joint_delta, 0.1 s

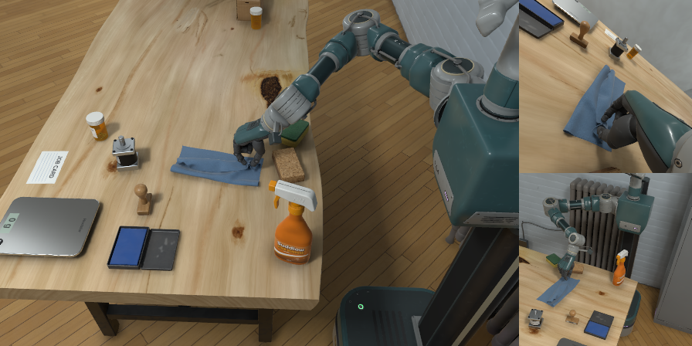R joints 76 66 -92 122 -139 69 -103, 506 -222 30, 0 0 -100, 98 -19 0, 2, tips 15 35 123, 16 59 125, 6 43 68, -10 41 60, -21 39 54. Torso joints 597. Camera 444 617 841, 3 -70 -71, -100 -4 0

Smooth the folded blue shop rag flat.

R500500500500500500500512t499491501i498508501m500500505r500499505l501500505
